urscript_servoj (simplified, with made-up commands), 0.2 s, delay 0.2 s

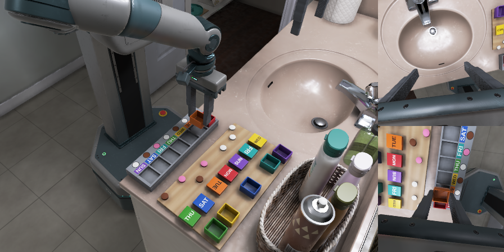R joints 125 25 -127 123 -72 58 -13, 482 -116 82, 1 0 -100, -100 -10 -1, 43. L joints 114 49 -91 106 110 -102 58, 549 283 243, 0 0 -100, 0 -100 0, 128. Torso joints 584. Camera 899 -579 726, -47 48 -74, 71 70 0
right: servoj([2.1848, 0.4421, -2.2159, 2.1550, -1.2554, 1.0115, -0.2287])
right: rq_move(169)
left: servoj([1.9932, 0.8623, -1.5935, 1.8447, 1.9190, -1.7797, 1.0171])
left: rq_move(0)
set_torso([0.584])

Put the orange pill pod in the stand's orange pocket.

right: servoj([2.1716, 0.4359, -2.2267, 2.1683, -1.2753, 0.9937, -0.2071])
right: rq_move(181)
left: servoj([1.9939, 0.8626, -1.5933, 1.8457, 1.9191, -1.7800, 1.0179])
